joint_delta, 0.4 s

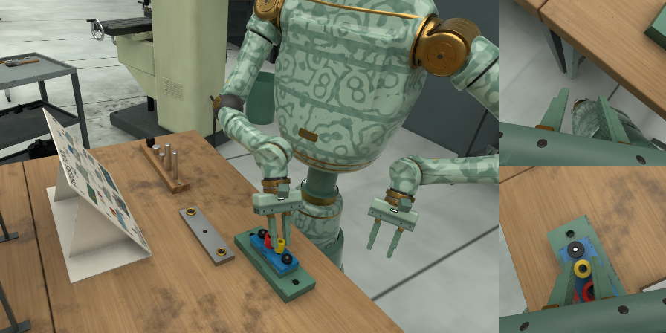R joints 32 7 -70 91 47 -77 -149, 364 101 95, 26 43 -87, 87 -49 2, 22. L joints -12 64 -65 132 4 -82 -61, 171 280 65, 46 9 -88, 17 -99 -1, 39. Torso joints 511. Base. Camera 935 440 699, -67 -53 -52, -66 75 8

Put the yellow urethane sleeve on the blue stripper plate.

R497499494481490524489496 B500500500
